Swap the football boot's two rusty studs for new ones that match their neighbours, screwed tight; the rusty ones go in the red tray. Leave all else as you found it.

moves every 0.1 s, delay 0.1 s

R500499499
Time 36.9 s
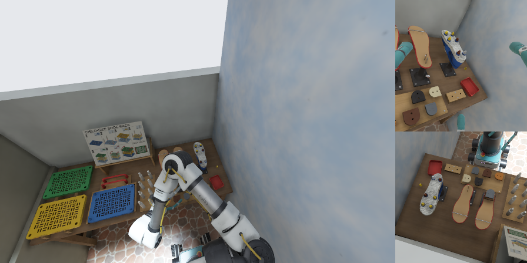C549 R467725336544539581587501452175t500404700i583548700m417548700e480630323

B502503501
B507509504
B514519508
B522529512
B528537515
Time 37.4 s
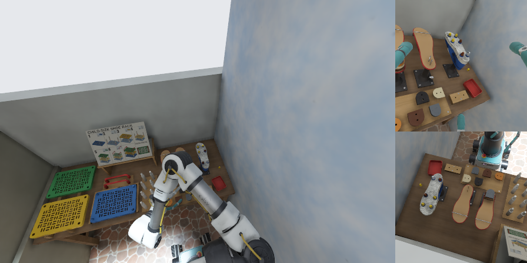C549 R464724336544540581588501452175t500404700i583548700m417548700e478630322

B533544518
B536549520
B539552521
B540553522
B540552522
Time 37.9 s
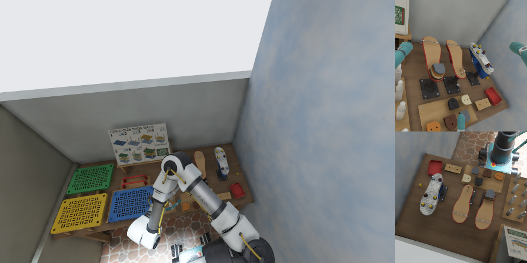C549 R465725335544539581587501452175t500404700i583548700m417548700e481630321

B539550522
B536547520
B532542518
B526535515
B521527511
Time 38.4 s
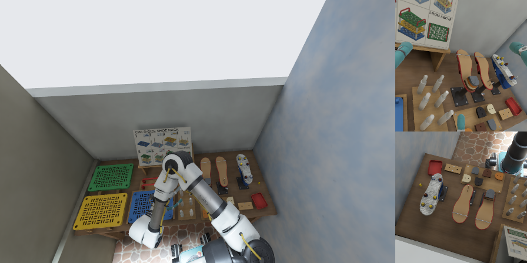C549 R468725336544539581587501451175t500404700i583548700m417548700e484630322

B514518507
B506508504
hold
hold
hold
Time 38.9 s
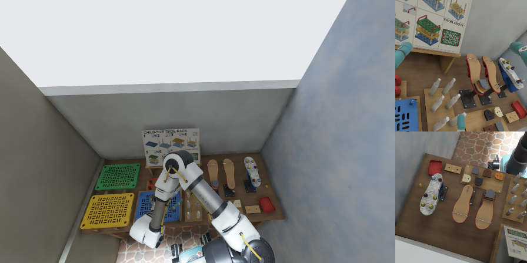C549 R469724336544539581587501451175t500404700i583548700m417548700e483630324

hold
hold
hold
hold
hold
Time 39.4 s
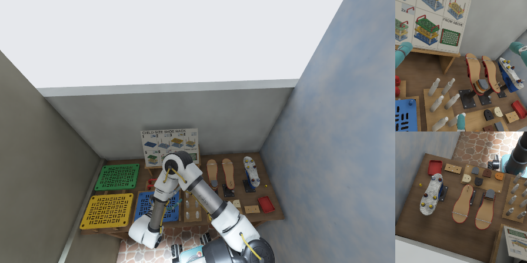C549 R467724336544539581587501452175t500404700i583548700m417548700e480630323

hold
hold
R504501503500502502500t500504500i496498500m504498500
R509504508500506505500t500510500i492495500m508495500
R519509518500512511500t500512500i490494500m510494500
R528513527500518516500t500511500i490495500m510495500
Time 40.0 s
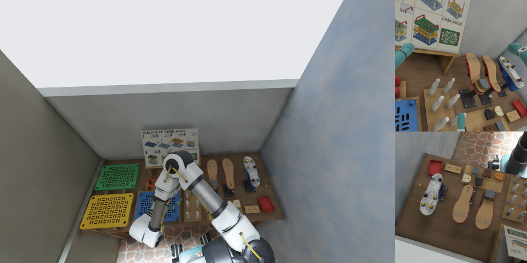C549 R468725337545540580586502450168t500409700i578545700m422545700e482630324

R538516534500523520500t500511500i490495500m510495500
R544518536501526522500t500511500i491495500m509495500
R548518535502528524500t500511500i491494500m509494500
R549518533504530524500t500511500i491494500m509494500
R550518531505532524500t500511500i491494500m509494500
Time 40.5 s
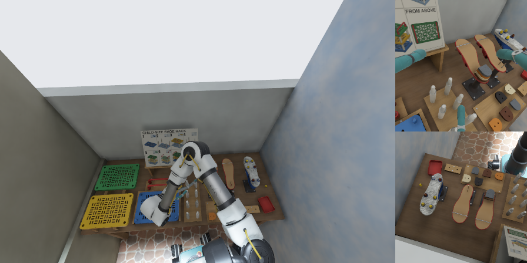C549 R484733349555554564562524425130t500429700i562536700m438536700e500630337

R552518529506533524500t500511500i490495500m510495500
R553517528507534524500t500511500i490495500m510495500
R555516525508535523500t500511500i490494500m510495500
R555515523509537523500t500512500i490494500m510494500e588513512
R556514521510538523500t500512500i490494500m510494500e600527507
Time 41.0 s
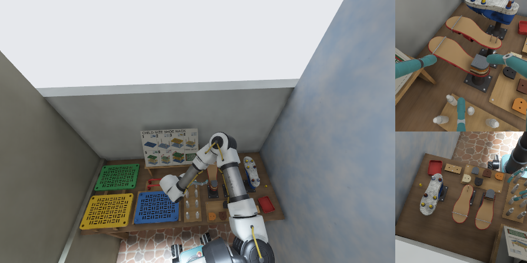C549 R507742360559570541508545411093t500448700i546527700m454527700e531630347

R559514520511540523500t500512500i490494500m510494500e605533499
R561513518512541522500t500512500i489494500m510494500e607535488
R563511516513543521500t500512500i489494500m511494500e601532478
R564510513513544521500t500513500i489494500m511494500
R565508511514545520500t500512500i489494500m511494500e595526458
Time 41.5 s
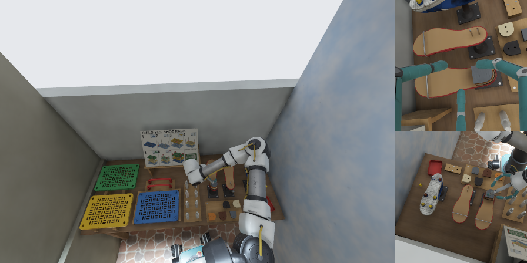C549 R530749367551584520443550434053t500469700i529517700m470517700e573642345

R567507509515547520500t500506500i495497500m505497500e590526449
R569505506516548519500t500503500i495497500m505497500
R572502504517550519500t500504499i496497499m504497499
R573500501517551518500t500509497i490494496m510494496
R575498498517551518500t500499500i499499500m501499500
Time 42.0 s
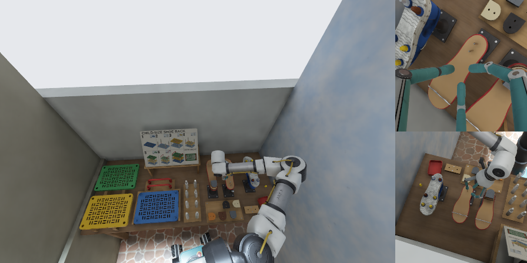C549 R557753370534594509406534499027t500481700i518510700m482511700e609652323

R576496494518552518500t500496501
R577494491518552517500
R575492487518550516500
R569491486516546514500e528512419
R554492487513535511500
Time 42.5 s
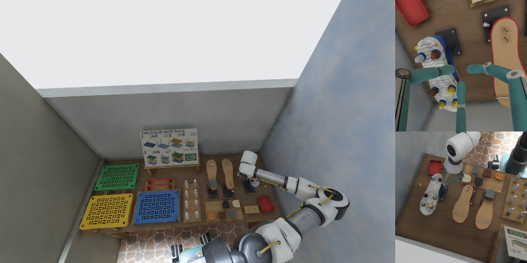C549 R588753369517597515430501571025t500481699i516509700m483509700e631657288

R536494490509525508500
R519496494
R507498497502506501500
hold
hold
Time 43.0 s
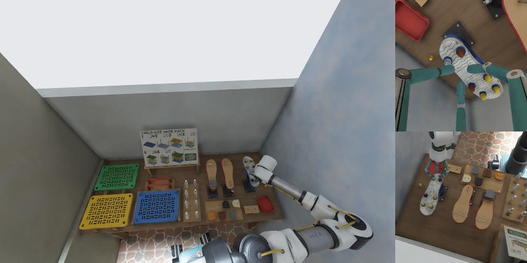C549 R603750366512597522460484590025t500481699i516509700m483509700e636660270

hold
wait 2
R498498499
R498497498
hold
hold
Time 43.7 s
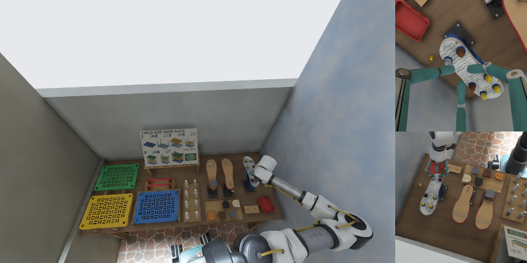C549 R603750366513597522460484590025t500481699i516509700m483509700e636660270

hold
R499500499500504502500
R498502499499510504500
R498505499499522507500
R499507500498532509500
R499510500497541511500
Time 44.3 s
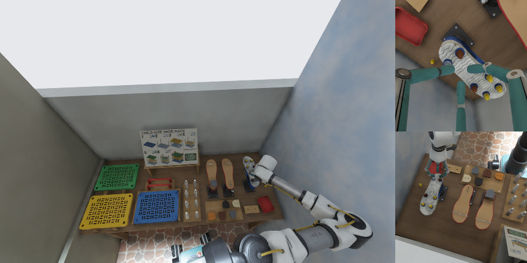C549 R603751366511597521470484594025t500481699i516509700m483509700e636660271

R499511500496547511500
R498513500495550511500
R498513500495551510500
R499514500495550509500
R499514499495546507500
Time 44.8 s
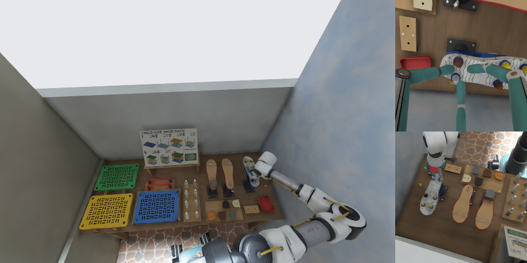C549 R602757365505599509537490592025t500481699i516509700m483509700e634658278

R499512498495539505500
R499511499496531503500
R499511499498526502500
R499512499499523501500
R499512498499520501500
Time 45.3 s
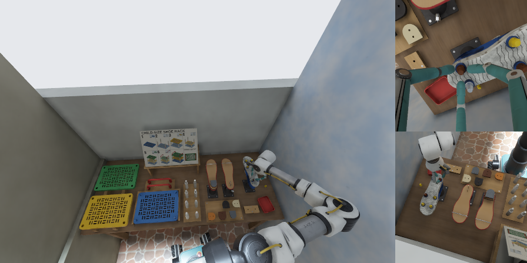C549 R602763365501600501581499559025t500481699i516509700m483509700e633658283

R499512498499516500500
R499508498500510500500
hold
hold
hold
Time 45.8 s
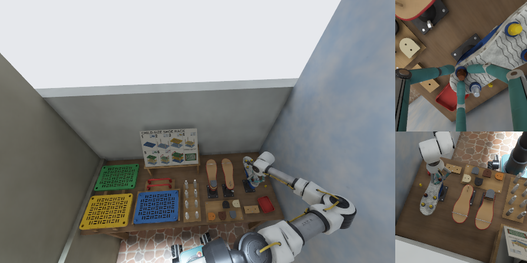C549 R602767364500600500592500540025t500481699i516509700m483509700e632658285

R499499499
hold
Rt500505500i496498500m504498500
R499499499
Rt500505500i495498500m505498500
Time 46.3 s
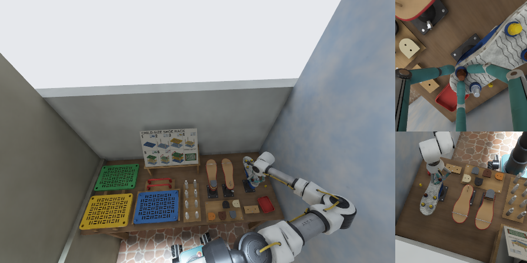C549 R602768365500600500592500540023t500482699i515509700m484509700e632658285

Rt500504500i496498500m504497500
Rt500504499i495497498m505497498
Rt500508497i490494496m510494496
R499499499t500512495i484491493m516491493
Rt500512495i484491493m516490493
R499498499500499500500t500511496
R500498499500491500500i484491493
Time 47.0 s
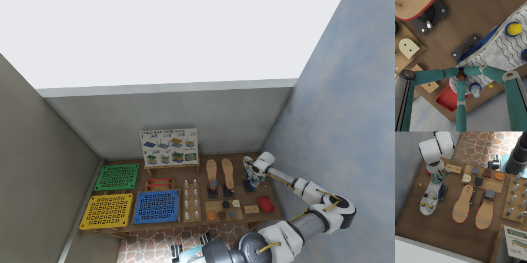C549 R602768365500600500592500540010t500489698i510506699m489506699e632658285

R500497499500482500500
R500497499500475500500m516491493
R500497499500473500500
R499498499500476500500m518493493
R499498499500479500500i487489494m520495493
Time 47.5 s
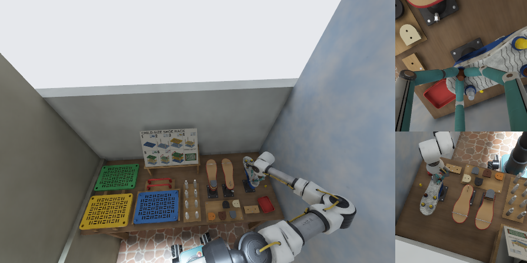C549 R602768365500600500577500564010t500489698i508507699m487504699e632658285

R500498499500483500500
R500498499500486500500
R500498498501488500500i490487494m521497492
R500498498501490500500
R500497498500491500500m522498493
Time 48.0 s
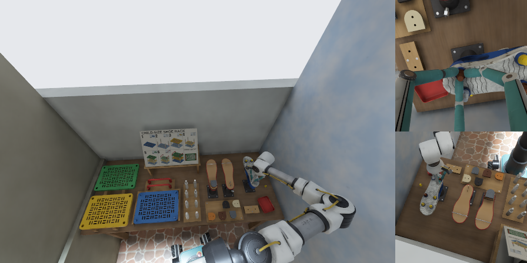C549 R602768365500600500560500580010t500489698i507507698m487503699e632658286

R500498498500492500500i491486494m522499492
R500498499500492500500
R500498498500493500500i492485494m523500492
R500497498500492500500
R500498499500491500500t499511496i493484494
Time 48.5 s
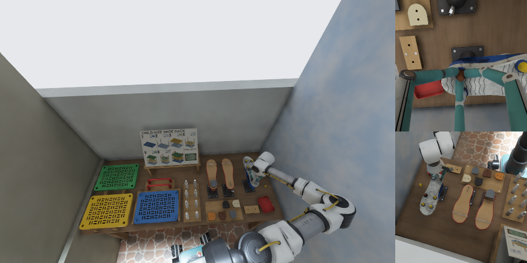C549 R602768365500600500551500586010t500489698i507508698m487504699e632658286

R500498499500490500500
R500498499500489500500t499511496i493483494m523501492
R500498499501487500500
R500497499501484500500
R498498499501480500500t499512496i485490494m512493495
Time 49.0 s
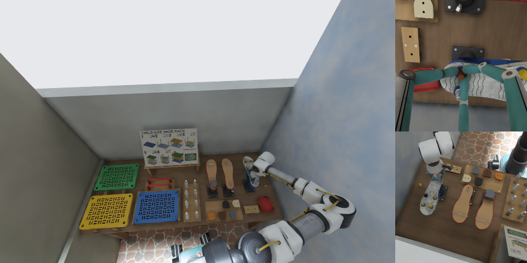C549 R602768365500600500537500593011t500488698i513501698m496510697e632658286

R497498500500476500500t499512496i482493494m506489497
R497498500500470500500i482495494m504488497
R497498499500465500500
R498498499500461500500m507488496
R499498498500459500500
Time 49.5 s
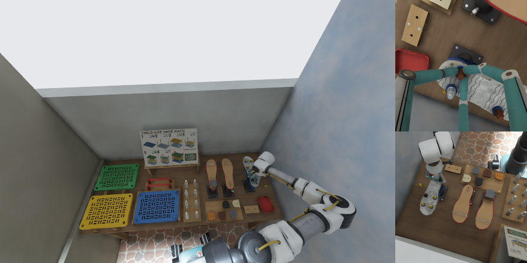C549 R602768365500600500497500600010t500488699i511503699m493509698e632658285

R499498499500462500500m510488495
R499498499500468500500
R499498499500480500500
R499498498500490500500i485492494m510488495
hold
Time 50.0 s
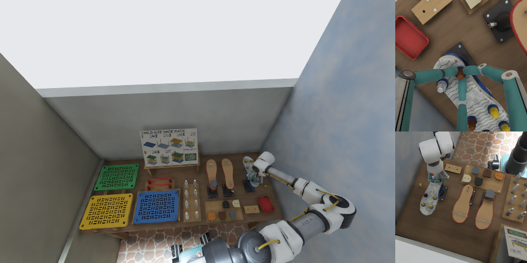C549 R602768365500600500452500588010t500488699i510504699m492507698e632658286

Ri486493494m510487495
hold
Rm510486494
hold
R500498499
R500498498t500513495i486493494m509485494
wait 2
R500498498500493500500t500512496i487494495m508485495
R500498498500486500500
R500498498500476500500i488495495m507486495
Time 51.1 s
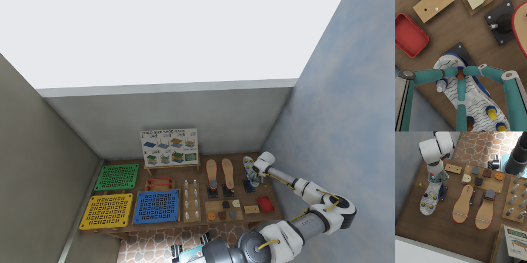C549 R602767365500600500448500585010t500488699i509505699m491506698e632658285

R501498498500468500500t500511496i489494495
R501498499500459500500m509488495
R501498499500451500500i491492496m510491496
R500498499500444499500
R500498500501438500500i492490496m512493496
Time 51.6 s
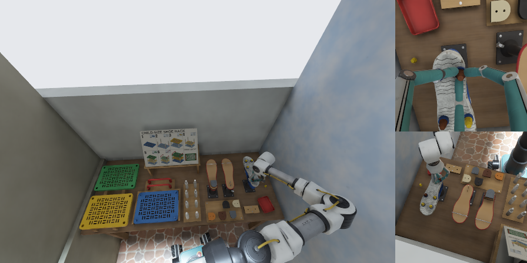C549 R602768364499600499411500546010t500489698i508507699m488503699e632658285

R500498500501434500500
R500498500500432500500
R500498500500432500500
R499498500500432500500
R499498500501432500500i492490496m512493496
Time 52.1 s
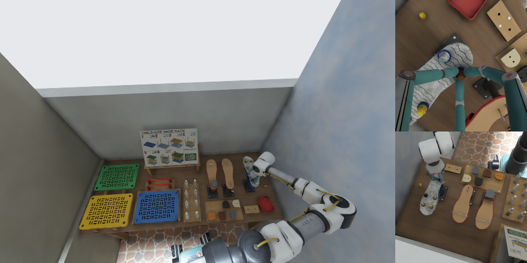C549 R602768365500600499411499455010t500489698i509506699m488504699e632658286

R499498500501432500500
R499498499501433500500
R499498499500433500500
R499498499500433500500
R499498499500435500500t500507498i493492497m509495497
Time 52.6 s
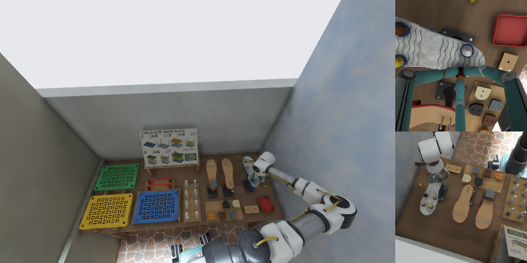C549 R602767365500600500489500401010t500489698i509505699m489504699e632657285

R499498499501450500500t500503499i498497499m503498499
R499498499501468500500t500499500i501500500m499500500
R499498498500484500500t500499500i501501500m499501500
Rt500498500i502501500m499501500
Rt500498500i502501500m498501500
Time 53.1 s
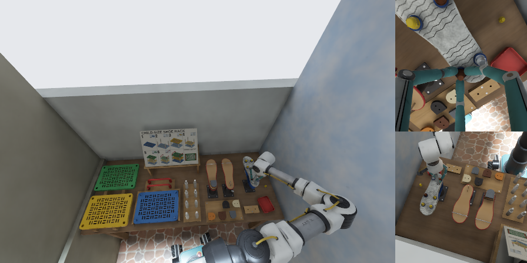C549 R602767365500600500545500411014t500487699i511507699m487505699e632657285

Rt500496500i503501500m497502500
Ri504502500m497502500
Ri504502500m498502500
R499498499501507500500t500499501m499502500
R499497499501520500500t500499501
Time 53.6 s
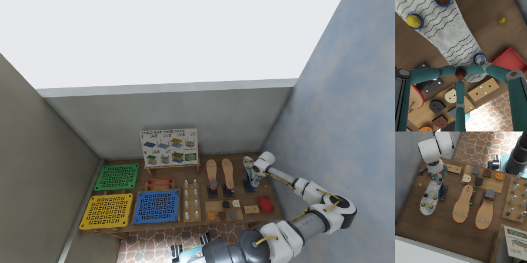C549 R602767365500600499545500411023t500482699i516509699m483508699e632657285

R499496499500537500500m500501500
R499496499500554500500t500499500
R499496499500565500500
R499497498500571499500
R499498498500572500500
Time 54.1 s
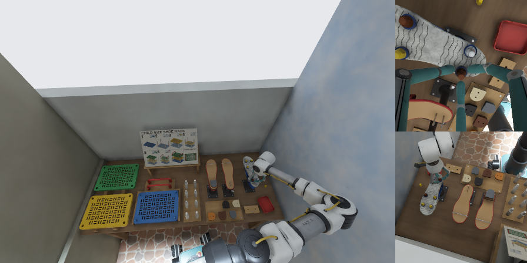C549 R602766365500600500481500402025t500481700i516510699m483509700e632657285

R499498499500573500500
R499499499500573500500
R499499499500574500500
R499499498500573500500
R499498499500573500500
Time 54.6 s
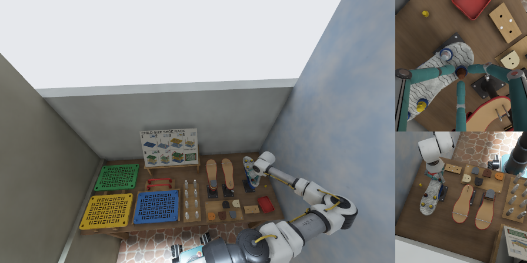C549 R602766365500600500405500469025t500481700i516510699m483509700e632657285

R499498498500573500500
R499498499500574500500
R499499499500574500500
R499499499500573500500
R499499499500573500500
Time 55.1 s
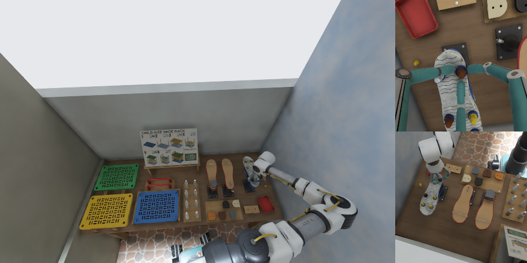C549 R602766365500600500427500569025t500481700i516510699m483509700e632657285

R499498498500573500500
R499498498500574500500
R499498498500573500500
R499498499500573500500
R499499499500573500500
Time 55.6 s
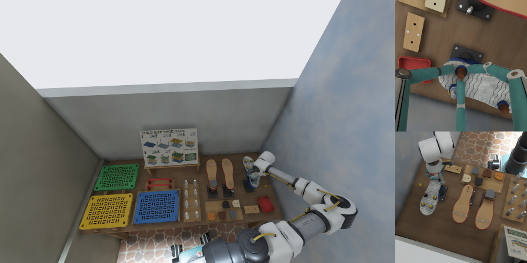C549 R602766365500600500525500597025t500481700i516510699m483509700e632657285

R499499499500574500500
R499500498500574500500
R499501498500573500500
R499502498500573500500
R499501499501563499500t500505500i496498500m504498500
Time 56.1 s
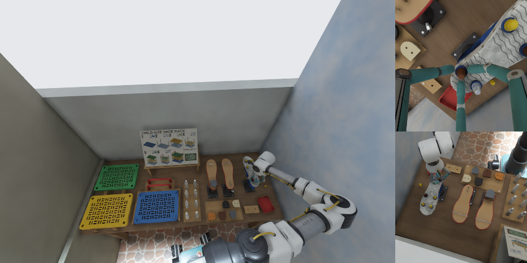C549 R602767365500600499597501524025t500481700i516510699m483509700e632657285

R499500499501545499500
R499499499500525500500t500505500i496497500m504498500
R499499498500511500500t500505500i496497500m504498500
Rt500503499i497498499m504498499
Rt500507498i492495497m509495497
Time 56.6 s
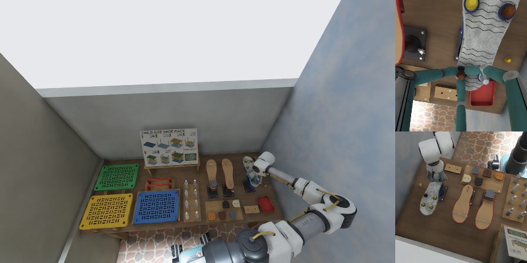C549 R602767365500600500596500472013t500488700i511506700m489507700e632657285

R500498499t500510496i487492494m513492494
Rt500510496i487493495
R500498499500498500500i487493495m512493495
R499498499500487500500
R499498499500473500500
R499498498500454500500i488493495
R499498498500440500500
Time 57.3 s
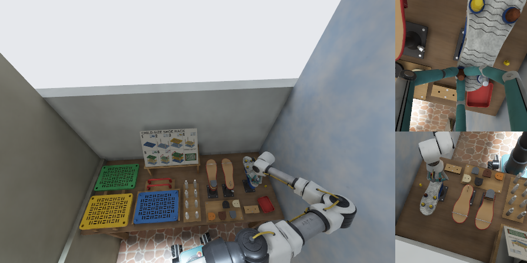C549 R602768365500600500599500484010t500489699i510506699m490505699e632657286

R499497498500431500500t500508497i491493496m510495496
R500498498500428500500
R500498499500427500500t500508498
R499498499500427500500i489493496m511495496
R499498499500427500500t500509497i488492495m512495495
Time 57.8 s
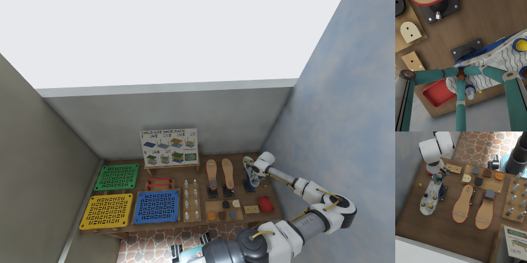C549 R602767364500600500570500572010t500489699i510506699m490505699e632657285

R499498498500427500500t500510496
R499498498500427500500
R499497499500427500500m512494495
R499498499500427500500
R499498499500427500500
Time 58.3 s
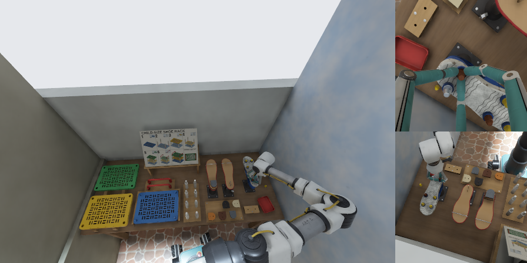C549 R602767365500600500471500596010t500489698i510506699m490506699e632657285

R499498499500426500500
R499497499500426500500
R499498499500426500500
R499498499500427500500
R499498499500427500500
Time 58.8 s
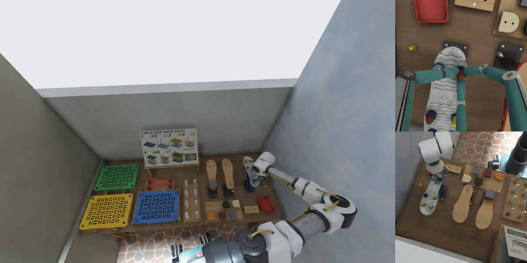C549 R602767365500600500402500520010t500489698i510506699m490506699e632657285

R499497498500427500500
R499498498500427500500
R499498498500427500500
R499498498500427500500
R499497498501426500500
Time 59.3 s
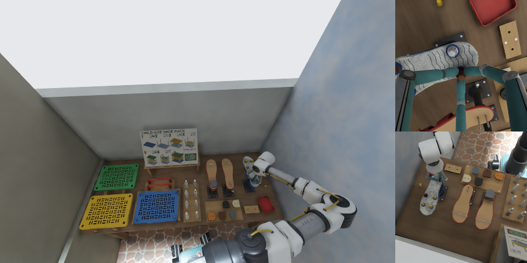C549 R602767364500600499435499424010t500489698i510506699m490505699e632657285

R499498498501426500500
R499498498500430500500t500507498i491493496m510496496
R499498499500446500500t500502499i497498499m503499499
R499498499500465500500t500499500i500501500m499500500
R499498499500483500500t500499500i501501500m499501500
